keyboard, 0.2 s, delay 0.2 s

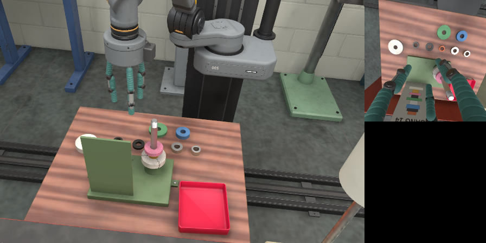R -107 554 683, 0 100 0, 68 0 73, 68. Base. Camera 1499, 5 67 74, 100 -8 0

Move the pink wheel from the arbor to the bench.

> d29 f2 s26
